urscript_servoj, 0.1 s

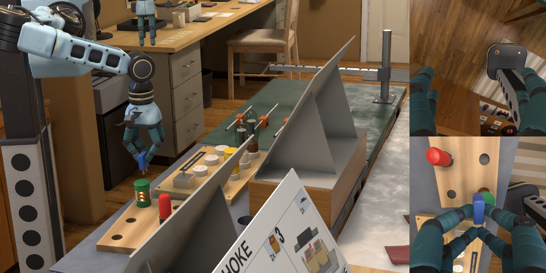R joints 55 112 -75 130 -91 68 38, 300 -421 155, 0 -1 -100, -95 31 0, 8, tips 18 -11 130, 19 13 131, -19 4 130, -19 -6 130. L joints 89 106 -69 146 -73 101 -47, 274 342 284, 0 0 -100, 1 -100 0, 112, tips 19 66 131, 19 -66 131, -19 -66 131, -19 66 131. Torso joints 761. Base. Camera 436 -1952 754, 1 94 -34, 100 -2 -5
servoj([0.9606, 1.9594, -1.3010, 2.2623, -1.5907, 1.1868, 0.6546]) # right
rq_move(237) # right
set_thumb([0.018, -0.011, 0.130]) # right
set_index([0.019, 0.013, 0.131]) # right
set_middle([-0.019, 0.004, 0.130]) # right
set_ring([-0.019, -0.006, 0.130]) # right
servoj([1.5542, 1.8478, -1.1974, 2.5557, -1.2803, 1.7598, -0.8239]) # left
rq_move(0) # left
set_thumb([0.019, 0.066, 0.131]) # left
set_index([0.019, -0.066, 0.131]) # left
set_middle([-0.019, -0.066, 0.131]) # left
set_ring([-0.019, 0.066, 0.131]) # left
set_torso([0.761])
set_base([0.000, 0.000, 0.0000])

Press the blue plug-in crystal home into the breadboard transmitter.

servoj([0.9471, 1.7332, -1.2103, 2.2813, -1.6638, 1.2991, 0.9129]) # right
rq_move(255) # right
set_thumb([0.018, 0.004, 0.123]) # right
set_index([0.019, -0.012, 0.118]) # right
set_middle([-0.019, -0.018, 0.117]) # right
set_ring([-0.019, 0.015, 0.118]) # right
servoj([1.5548, 1.8487, -1.1967, 2.5745, -1.2794, 1.7599, -0.8236]) # left
set_base([0.000, 0.000, -0.0001])
